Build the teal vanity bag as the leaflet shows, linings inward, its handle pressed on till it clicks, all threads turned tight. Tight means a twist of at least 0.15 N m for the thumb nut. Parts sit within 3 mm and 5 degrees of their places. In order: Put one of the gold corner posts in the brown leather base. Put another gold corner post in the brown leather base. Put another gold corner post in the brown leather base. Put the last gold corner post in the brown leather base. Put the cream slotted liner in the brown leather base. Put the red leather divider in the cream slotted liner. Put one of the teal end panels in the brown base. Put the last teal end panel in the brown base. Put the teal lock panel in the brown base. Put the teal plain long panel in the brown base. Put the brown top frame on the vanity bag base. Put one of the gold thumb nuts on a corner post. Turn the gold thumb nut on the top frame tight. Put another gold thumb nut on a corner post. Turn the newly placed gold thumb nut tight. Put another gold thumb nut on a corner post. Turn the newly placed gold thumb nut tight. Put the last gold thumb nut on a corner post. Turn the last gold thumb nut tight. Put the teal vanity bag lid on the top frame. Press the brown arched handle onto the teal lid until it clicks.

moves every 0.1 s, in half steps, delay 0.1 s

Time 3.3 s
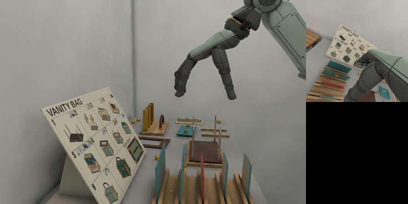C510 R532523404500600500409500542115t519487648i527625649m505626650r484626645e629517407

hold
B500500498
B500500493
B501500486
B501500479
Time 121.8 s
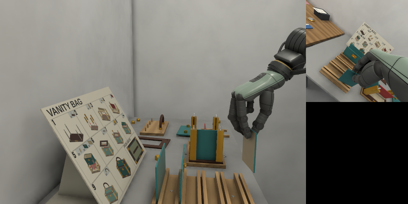C510 R563547403497600500400497504000t519546648i531563650m509565649r487550569e670511445

R529448579500464498500r499501499
R522454579500464498500
R520456581500464498500
R515460582500464500500
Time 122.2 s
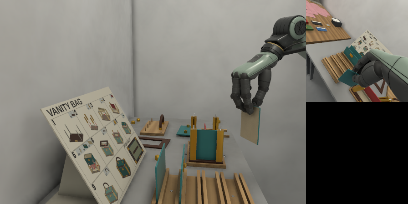C510 R570535421498600499403498477000t519546648i531563650m509565649r486551567e676512452

R510466580500464500500
R504472579500464498500
R498478580500464498500
R489484580499464498500
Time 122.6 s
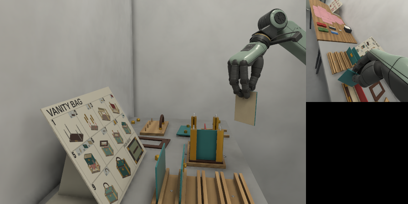C510 R572527440498600498415497448000t519546648i531563650m509565649r486551567e671511458

R485488581499464498500
R479494579500464498500
R475498578500464500500
R469504577500464500500
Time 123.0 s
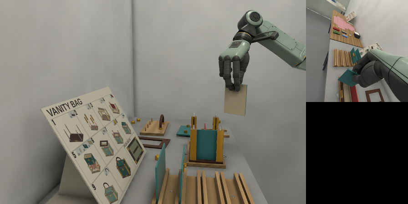C510 R569525458499600497433497426000t519546648i531563650m509565649r486551567e658507467

R465510576500464500500
R462512575500464500500
R460514575500466500500
R461516571500468500500
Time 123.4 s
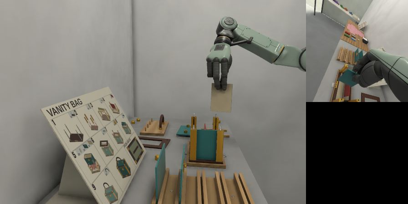C510 R562527473500600496453496412000t519546648i531563650m509565649r486551567e647501475

R462516565502470500500
R470512548502476500500
R480508532500484502500
R490504516
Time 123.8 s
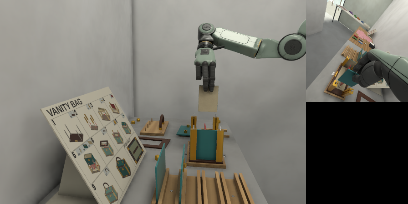C510 R554530487501600495474496404000t519546648i531563650m509565649r486551567e633490484

R497500505502498500500
hold
hold
hold
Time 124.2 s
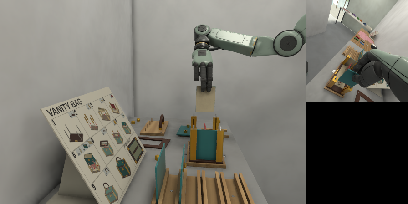C510 R553531489501600495478495403000t519546648i531563650m509565649r486551567e631488486

hold
hold
R500502500500502500500
R500504500498504500500
R500508498498506500500
